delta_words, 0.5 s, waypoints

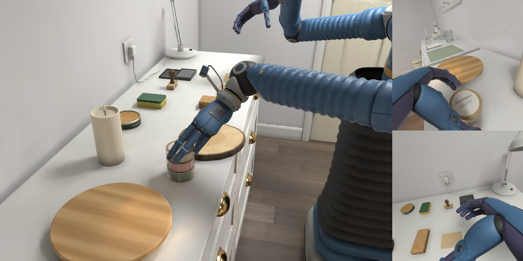R 208 315 1382, -35 63 -69, -79 19 58, 116, tips 15 -27 139, 23 111 142, 6 111 142, -11 111 137. L -37 476 774, -55 83 12, 33 8 94, 95, tips 15 13 142, 24 -97 142, 6 -97 142, -9 -31 70. Camera 1380, 0 48 88, 100 1 0

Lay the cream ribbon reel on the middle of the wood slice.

R right 1 tipaway 0 L left 5 down 7 away 2 tipaway 0 close 1t500500500i500501500m500501500r500500501
